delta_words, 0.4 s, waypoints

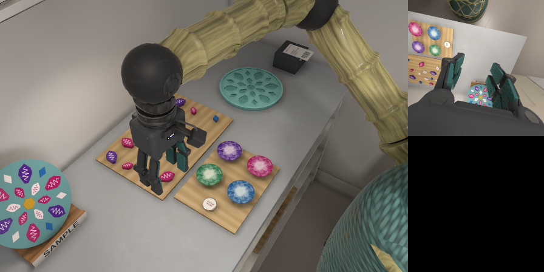R -75 569 432, 0 100 0, -65 0 -76, 58. Base. Camera 1823, 0 74 68, 100 0 0

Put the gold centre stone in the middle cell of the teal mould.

R left 38 down 105 away 101 ccw 3 close 16 B500500500
